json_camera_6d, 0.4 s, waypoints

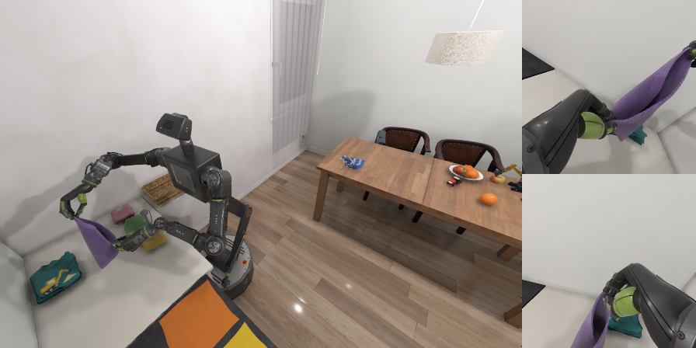R -792 180 840, 8 99 6, -73 10 -68, 0, tips 16 46 121, 21 60 125, 4 58 124, -12 55 122, -28 57 110. L -704 331 963, -93 18 33, 19 -54 82, 0, tips 16 -40 126, 22 -53 126, 3 -48 126, -13 -47 122, -28 -49 109. Base. Camera 1774, -4 -81 -58
{"right": {"position": [-0.792, 0.180, 0.840], "rotation": [0.679, -0.011, -0.734, -0.730, 0.101, -0.676], "gripper": 0.000, "thumb": [0.016, 0.046, 0.121], "index": [0.021, 0.060, 0.125], "middle": [0.004, 0.058, 0.124], "ring": [-0.012, 0.055, 0.122], "little": [-0.028, 0.057, 0.110]}, "left": {"position": [-0.704, 0.331, 0.963], "rotation": [-0.323, -0.821, -0.472, 0.187, -0.544, 0.818], "gripper": 0.000, "thumb": [0.016, -0.040, 0.126], "index": [0.022, -0.053, 0.126], "middle": [0.003, -0.048, 0.126], "ring": [-0.013, -0.047, 0.122], "little": [-0.028, -0.049, 0.109]}, "base": [0.000, 0.000, 0.000]}

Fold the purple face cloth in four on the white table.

{"right": {"position": [-0.790, 0.183, 0.847], "rotation": [0.512, 0.034, -0.858, -0.855, 0.121, -0.505], "gripper": 0.000, "thumb": [0.018, 0.056, 0.116], "index": [0.020, 0.049, 0.121], "middle": [0.004, 0.054, 0.123], "ring": [-0.012, 0.056, 0.122], "little": [-0.028, 0.057, 0.110]}, "left": {"position": [-0.681, 0.335, 0.940], "rotation": [-0.411, -0.845, -0.343, 0.245, -0.465, 0.851], "gripper": 0.000, "thumb": [0.018, -0.066, 0.115], "index": [0.020, -0.039, 0.121], "middle": [0.005, -0.041, 0.122], "ring": [-0.013, -0.047, 0.122], "little": [-0.027, -0.049, 0.109]}, "base": [0.000, 0.000, 0.000]}
